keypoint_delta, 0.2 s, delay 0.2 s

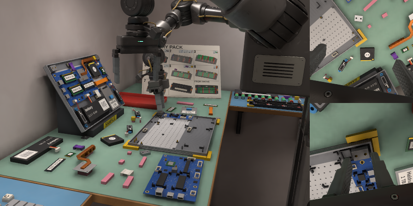R 35 356 1224, 17 98 -5, 28 0 96, 32. L -48 169 876, 0 100 0, -91 0 -41, 110. Base. Camera 1222, 1 27 96, 100 -3 0

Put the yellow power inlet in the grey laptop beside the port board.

R499491501476506518528495482 L500500500 B500500500
